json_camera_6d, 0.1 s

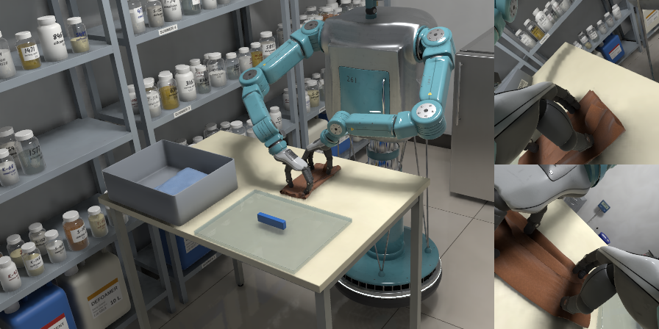R 174 73 1937, 12 89 44, 76 20 -62, 51, tips 15 15 124, 22 81 125, 4 80 125. L 255 16 2031, 12 89 43, 76 20 -62, 55, tips 15 -11 124, 21 -81 125, 4 -81 125. Base. Camera 953, -12 -89 -44
{"right": {"position": [0.174, 0.073, 1.937], "rotation": [0.638, -0.409, 0.652, 0.760, 0.198, -0.619], "gripper": 0.051, "thumb": [0.015, 0.015, 0.124], "index": [0.022, 0.081, 0.125], "middle": [0.004, 0.080, 0.125]}, "left": {"position": [0.255, 0.016, 2.031], "rotation": [0.641, -0.403, 0.653, 0.758, 0.199, -0.622], "gripper": 0.055, "thumb": [0.015, -0.011, 0.124], "index": [0.021, -0.081, 0.125], "middle": [0.004, -0.081, 0.125]}, "base": [0.000, 0.000, 0.000]}

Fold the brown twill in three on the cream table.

{"right": {"position": [0.175, 0.076, 1.937], "rotation": [0.637, -0.411, 0.652, 0.760, 0.197, -0.619], "gripper": 0.064, "thumb": [0.015, 0.003, 0.124], "index": [0.022, 0.082, 0.125], "middle": [0.004, 0.088, 0.125]}, "left": {"position": [0.257, 0.019, 2.032], "rotation": [0.641, -0.405, 0.652, 0.757, 0.193, -0.624], "gripper": 0.062, "thumb": [0.015, -0.010, 0.125], "index": [0.021, -0.090, 0.125], "middle": [0.004, -0.090, 0.125]}, "base": [0.000, 0.000, 0.000]}
